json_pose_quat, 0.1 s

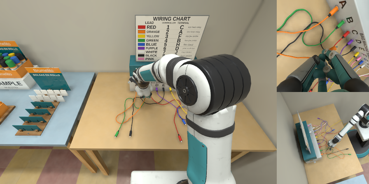R 603 142 936, 30 -12 -95, -9 -99 10, 16, tips 0 24 105, 9 -4 149, 6 12 151, 4 -10 125, 23 9 79. Base. Head 0 45. Camera 23 188 1557, 71 0 -71, 0 -100 0
{"arm": {"position": [0.603, 0.142, 0.936], "rotation": [0.055, 0.986, -0.037, 0.154], "gripper": 0.016, "thumb": [0.000, 0.024, 0.105], "index": [0.009, -0.004, 0.149], "middle": [0.006, 0.012, 0.151], "ring": [0.004, -0.010, 0.125], "little": [0.023, 0.009, 0.079]}, "base": [0.000, 0.000, 0.000], "head": [0.001, 0.785]}

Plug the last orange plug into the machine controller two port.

{"arm": {"position": [0.625, 0.152, 0.954], "rotation": [0.047, 0.986, 0.017, 0.161], "gripper": 0.021, "thumb": [0.000, 0.028, 0.099], "index": [0.007, 0.002, 0.147], "middle": [0.007, 0.005, 0.147], "ring": [0.011, -0.016, 0.114], "little": [0.020, 0.007, 0.092]}}
